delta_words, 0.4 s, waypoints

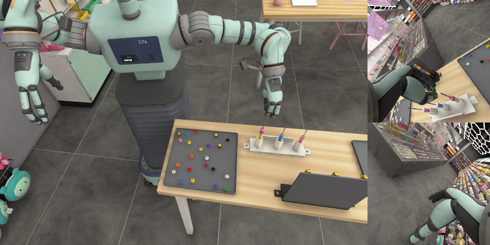R -323 341 348, 0 100 0, -3 0 -100, 81, tips 13 -10 103, 18 89 104, 3 90 105. L 219 578 486, 0 100 0, -15 0 99, 9, tips 12 -28 104, 20 -49 106, 5 -50 106. Base. Camera 1592, -7 78 62, 100 9 0

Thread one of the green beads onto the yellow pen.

R right 0 L left 1 down 27 near 1 close 3t500498500i499502499m500501500
